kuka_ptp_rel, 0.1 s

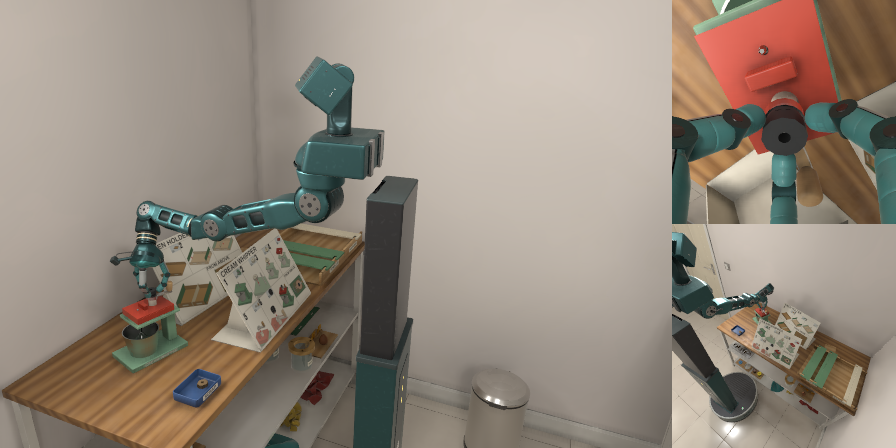R joints 6 63 32 39 -108 75, 641 7 1060, 1 0 -100, 30 -96 0, 33, tips 0 -24 152, 22 13 152, -21 12 152. Torso joints 796. Base. Camera -343 1187 1861, 28 -89 -37, -95 -31 2

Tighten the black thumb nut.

PTP_REL {A1 -0.04, A2 -0.77, A3 1.67, A4 0.25, A5 -0.04, A6 1.31}
GRIP(25.8)
SET_index({index_x -2.1, index_y -0.7, index_z 0.0})
SET_middle({middle_x 1.6, middle_y -0.9, middle_z 0.0})
